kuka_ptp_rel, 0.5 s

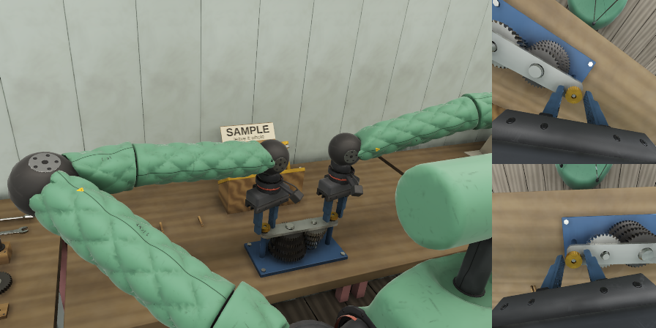R joints 127 40 -117 129 -69 73 68, 560 -99 115, 0 0 -100, -20 98 0, 38. L joints 115 45 -103 130 106 -83 -79, 560 110 117, 0 0 -100, -32 95 0, 39. Torso joints 486. Base. Camera -244 483 768, 83 -32 -47, -33 -94 6

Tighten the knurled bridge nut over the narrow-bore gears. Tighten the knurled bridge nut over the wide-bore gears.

R: PTP_REL {A1 -5.36, A2 1.72, A3 5.91, A4 0.03, A5 -2.28, A6 4.39, A7 -53.40}
L: PTP_REL {A1 4.26, A2 -0.96, A3 -4.90, A4 0.02, A5 1.33, A6 3.29, A7 56.50}
SET_torso({t1 0.9})
